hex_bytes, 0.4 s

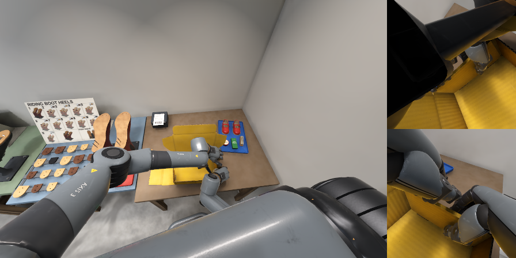R 142 770 290, -16 89 43, 97 5 25, 5, tips 17 36 123, 25 59 124, 6 56 124, -13 55 120. L 98 725 349, -16 97 20, -98 -14 -13, 0, tips 67 -95 79, 27 -81 104, 6 -85 109, -16 -79 106. Base. Head -17 52. Camera 805, 0 78 62, 100 0 0

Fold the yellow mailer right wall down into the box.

7EE801820800800800FFF80080080080080080080080080080080080080B80E840800800800FFF8008008007FE7F47FD8007FF80D800800800800800800800800
